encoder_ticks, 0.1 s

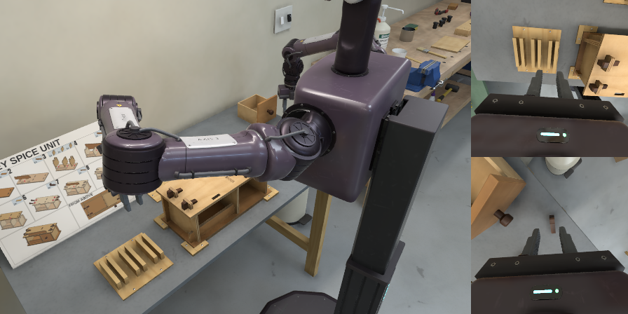R joints 94 68 -122 67 -64 12 -39, 465 -549 79, 0 0 -100, -75 -66 0, 36. L joints 120 61 -126 103 -78 11 -62, 466 338 211, 0 0 -100, -19 -98 0, 26. Torso joints 829. Base. Camera -186 761 901, 47 -65 -60, -81 -58 -1
3122,2817,660,2813,1316,2183,1599,36,3410,2742,619,3222,1164,2177,1344,26,829,0,0,2048

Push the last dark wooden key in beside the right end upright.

3099,2810,678,2776,1315,2193,1558,36,3411,2743,619,3223,1163,2178,1344,26,829,0,0,2048
